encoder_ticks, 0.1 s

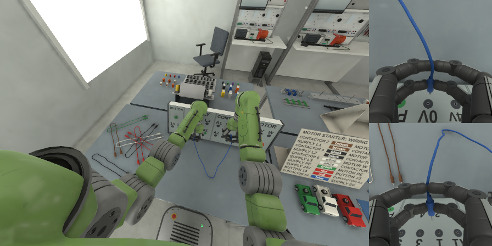R joints -7 8 76 25 107 164 23, 532 -140 1056, -17 0 -98, 0 100 0, 0, tips 18 -11 130, 18 4 130, -18 11 132, -18 -11 133. L joints -14 17 51 26 49 -130 -28, 554 66 946, -16 0 -99, -1 100 0, 0, tips 19 10 128, 18 -1 129, -18 -11 133, -18 11 133. Torso joints 807. Base. Head 14 50. Camera 109 19 1649, 62 16 -77, 25 -97 0
1970,2139,2908,2328,3262,3914,2308,0,18,-11,130,18,4,130,-18,11,132,-18,-11,133,1884,2246,2630,2349,2610,567,1732,0,19,10,128,18,-1,129,-18,-11,133,-18,11,133,807,0,0,2048,2212,2619

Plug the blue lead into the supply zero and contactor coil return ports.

1971,2140,2907,2328,3263,3914,2308,0,18,-4,125,18,-9,122,-18,-9,120,-18,10,120,1880,2253,2600,2375,2569,615,1715,0,18,4,125,18,10,121,-18,10,120,-18,-10,120,807,0,0,2048,2212,2619
